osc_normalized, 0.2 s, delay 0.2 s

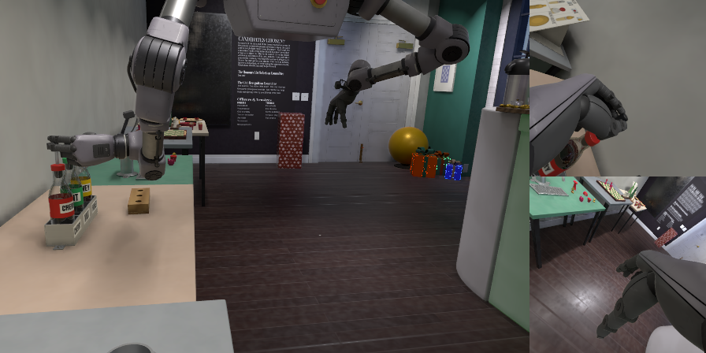R 336 -388 1040, 0 0 -100, 100 0 0, 96, tips 15 -12 123, 26 105 124, 5 106 125, -16 106 122, -40 102 103. L 83 566 1030, 56 83 0, 83 -56 1, 9, tips 14 -32 124, 21 -56 126, 5 -56 125, -12 -43 56, -28 -41 50. Base. Camera -987 422 1188, 91 -35 -24, -35 -93 3

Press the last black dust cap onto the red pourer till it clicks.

[0.000, 0.000, 0.000, 0.000, 0.000, 0.000, -1.00, 0.000, 0.000, 0.000, 0.000, 0.000, 0.000, 0.000, 0.000, 0.000, 0.000, 0.000, 0.000, 0.000, 0.000, 0.000, -0.003, 0.000, -0.055, 0.000, 0.000, 0.000, 1.00, 0.000, 0.000, 0.000, 0.000, 0.000, 0.000, 0.000, 0.000, 0.000, 0.000, 0.000, 0.000, 0.000, 0.000, 0.000, 0.000, 0.000, 0.000]
